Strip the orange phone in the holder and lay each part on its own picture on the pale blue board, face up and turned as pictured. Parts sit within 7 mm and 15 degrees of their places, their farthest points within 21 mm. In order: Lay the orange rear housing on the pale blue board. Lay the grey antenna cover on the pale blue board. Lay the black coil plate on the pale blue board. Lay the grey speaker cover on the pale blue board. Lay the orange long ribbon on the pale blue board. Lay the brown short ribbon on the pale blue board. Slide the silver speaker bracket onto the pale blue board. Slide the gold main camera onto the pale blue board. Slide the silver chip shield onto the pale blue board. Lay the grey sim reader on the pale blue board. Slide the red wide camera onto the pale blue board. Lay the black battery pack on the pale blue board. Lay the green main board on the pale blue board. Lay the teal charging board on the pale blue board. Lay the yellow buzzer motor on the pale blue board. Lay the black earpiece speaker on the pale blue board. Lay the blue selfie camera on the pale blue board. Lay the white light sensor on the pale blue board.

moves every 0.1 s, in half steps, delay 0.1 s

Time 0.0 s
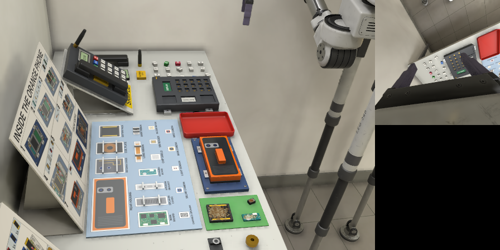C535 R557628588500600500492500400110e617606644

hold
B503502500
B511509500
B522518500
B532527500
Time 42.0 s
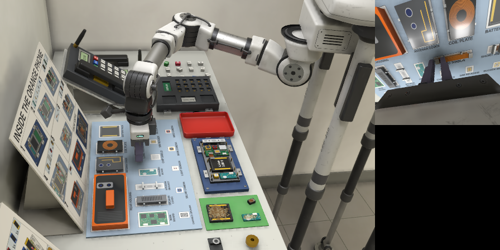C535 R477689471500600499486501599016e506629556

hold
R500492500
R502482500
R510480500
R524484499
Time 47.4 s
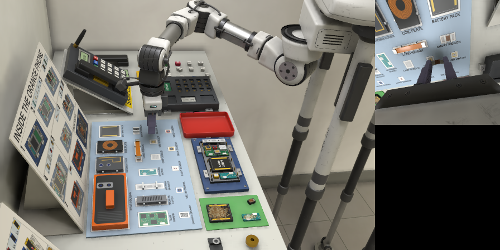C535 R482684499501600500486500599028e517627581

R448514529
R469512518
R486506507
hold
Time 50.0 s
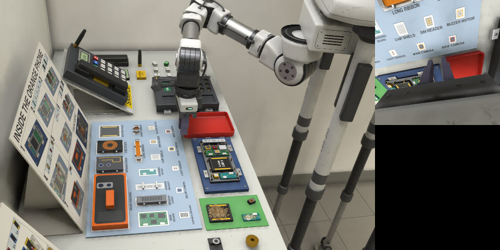C535 R510682494499600500485500599020e520623584

R587502476e485492475
R565504481e485498475
R541506488
R518506495
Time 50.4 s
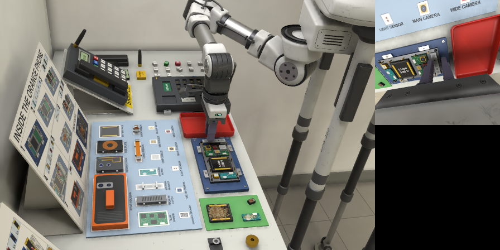C535 R528682489499600500485500599020e517621579

hold
hold
hold
R500506498500502500500
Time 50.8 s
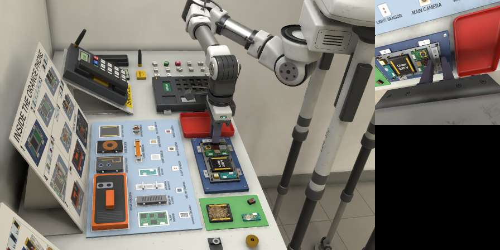C535 R531683489500600500485500599020e517621578

R500510498
R500510498
R498508500498500500500
hold
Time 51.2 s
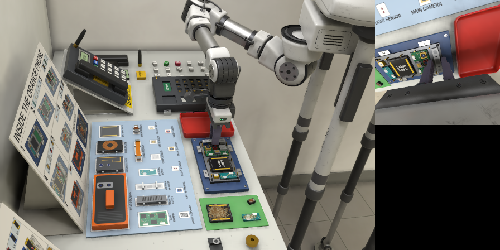C535 R531685488500600500486500599020e516622577

hold
hold
R500500500500500500496
hold
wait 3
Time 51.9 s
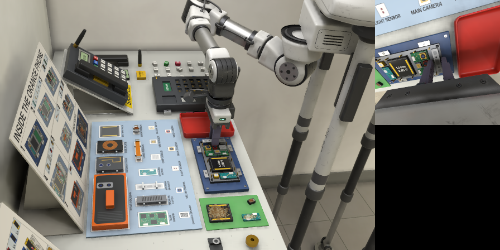C535 R531685488500600499486501599016e516622578

R500500500500500500496
hold
R500500500500500500496
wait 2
R502494500
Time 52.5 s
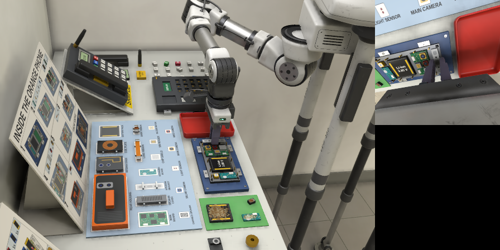C535 R531685489500600499486501599013e516622578

R502484500
R496478494
R485484485
R469492470
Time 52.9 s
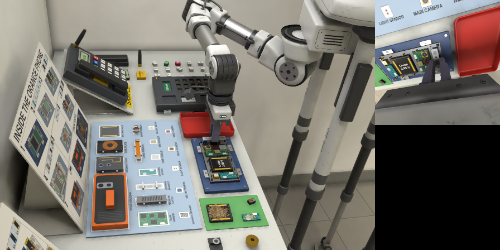C535 R530682488500600499486501599013e517621578

R450498451
R435500435
R426502426
R422504422
